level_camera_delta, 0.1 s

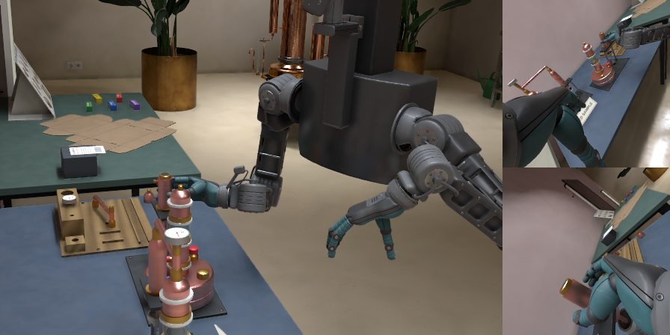R -187 635 1515, -89 0 -46, -46 6 89, 56, tips 15 11 124, 23 83 126, 7 82 125, -10 40 66. L 254 594 1149, 0 100 0, 99 0 -16, 96, tips 15 12 123, 21 -106 124, 4 -106 125, -13 -107 122. Base. Camera 851, 2 35 94, 100 -5 0

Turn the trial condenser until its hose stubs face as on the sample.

R506499501500500500501t500499500i500500500m500501501r500500499 B500500500
